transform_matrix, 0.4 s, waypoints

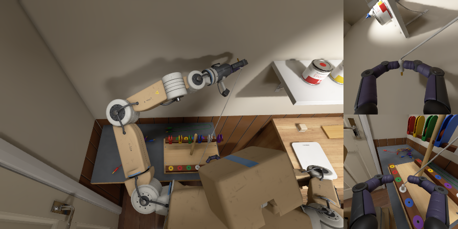R 243 58 142, 19 94 -29, 98 -20 -1, 27, tips 0 -22 130, 0 22 131. L 507 -7 565, 62 -78 -9, 34 37 -86, 4, tips 0 12 129, 0 -9 129. Base. Camera -75 182 1012, 57 9 -82, 15 -99 0
right matrix: 0.063 0.979 0.192 0.243 0.280 -0.202 0.939 0.058 0.958 -0.005 -0.286 0.142; gripper: 0.027; thumb: 0.000 -0.022 0.130; index: 0.000 0.022 0.131
left matrix: -0.705 0.339 0.623 0.507 -0.506 0.375 -0.777 -0.007 -0.497 -0.863 -0.093 0.565; gripper: 0.004; thumb: 0.000 0.012 0.129; index: 0.000 -0.009 0.129
base: 0.000 0.000 0.000

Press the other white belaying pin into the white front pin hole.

right matrix: 0.046 0.989 0.139 0.228 0.287 -0.147 0.946 0.090 0.957 -0.004 -0.291 0.158; thumb: 0.000 -0.023 0.130
left matrix: -0.780 0.229 0.582 0.533 -0.501 0.327 -0.801 0.017 -0.374 -0.917 -0.140 0.485; gripper: 0.000; thumb: 0.000 -0.004 0.118; index: 0.000 0.018 0.106
base: 0.001 0.000 -0.001
